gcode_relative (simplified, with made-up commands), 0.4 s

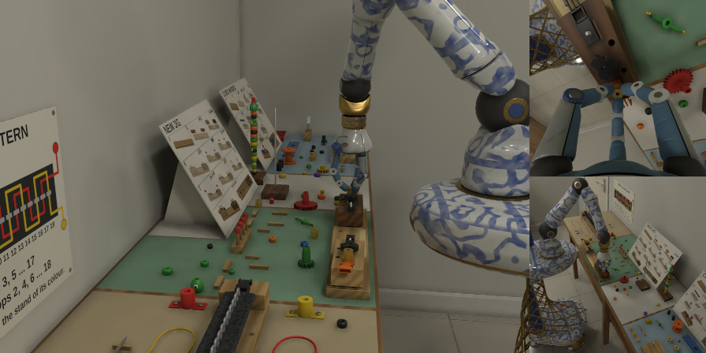R 353 -210 88, 0 0 -100, 59 -81 0, 12, tips 0 -14 145, 12 7 145, -12 7 145. Base. Camera 349 1173 503, 15 -95 -27, -99 -16 -1

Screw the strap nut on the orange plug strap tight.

G91 G1 X-0.5 Y0.1 Z-0.2 A-0.3 B0.1 C-47.9 S0.0
